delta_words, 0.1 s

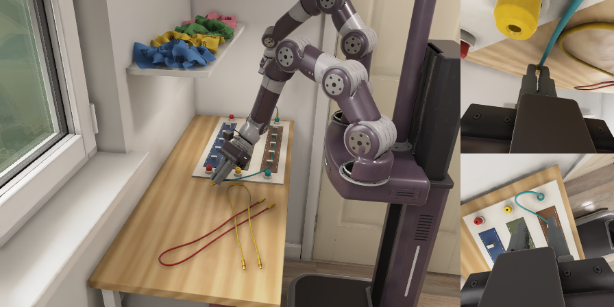R 178 524 1620, 11 94 32, 94 0 -34, 30. L -43 676 1142, -59 71 -39, 56 2 -83, 7. Base. Camera 713, 0 46 89, 100 0 0

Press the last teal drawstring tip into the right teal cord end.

R right 1 L right 41 up 26 away 14 tipaway 10 ccw 3 tipright 2 close 7 B500500500
